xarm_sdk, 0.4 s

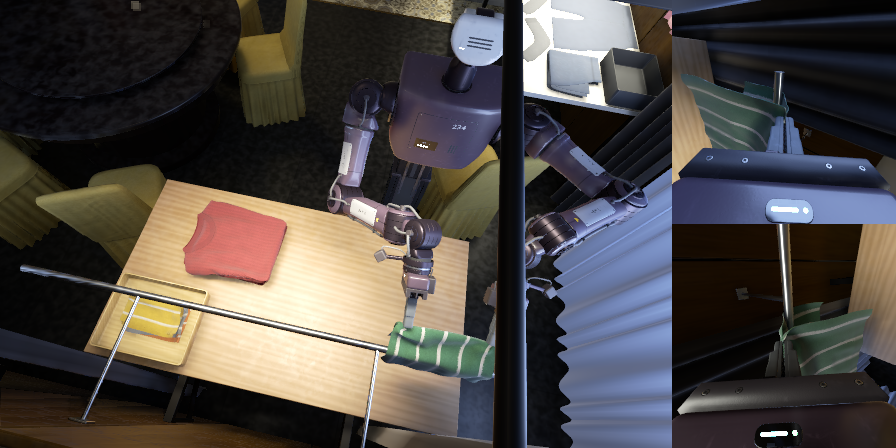R 662 -25 1357, 83 5 -56, -56 1 -83, 2. L 663 172 1356, 85 -10 -53, 53 -1 85, 2. Base. Camera 905 -188 2265, -45 -5 -89, -19 98 4
right.set_servo_cartesian([661.5, -25.3, 1357.2, -124.2, 1.9, -87.7])
right.set_gripper_position(14)
left.set_servo_cartesian([663.2, 172.4, 1356.4, 121.7, 2.6, 85.0])
left.set_gripper_position(15)
base.move(0.0, 0.0, 0.0)

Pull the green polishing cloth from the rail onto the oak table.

right.set_servo_cartesian([660.4, -25.2, 1357.7, -124.4, 2.0, -87.8])
right.set_gripper_position(32)
left.set_servo_cartesian([662.1, 172.5, 1356.7, 121.9, 2.6, 85.0])
left.set_gripper_position(32)
base.move(0.1, 0.0, 0.0)
